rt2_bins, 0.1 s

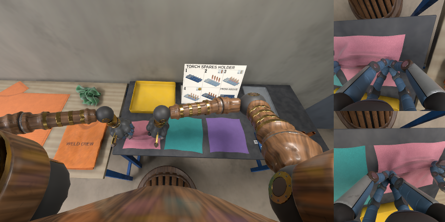R 399 86 52, 1 17 -99, 73 67 12, 0, tips 0 -10 180, 8 1 183, -2 10 184, -13 2 180. L 396 264 30, 0 -18 -98, -69 71 -13, 2, tips 0 9 179, 10 1 182, -1 -12 180, -12 -3 179. Base. Camera 104 5 848, 51 2 -86, 3 -100 0

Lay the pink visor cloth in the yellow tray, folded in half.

0 128 128 128 128 128 128 255 128 128 128 128 128 128 128 128 128 128 128 128 128 128 131 128 128 128 255 128 128 128 128 128 128 128 128 128 128 128 128 128 128 128
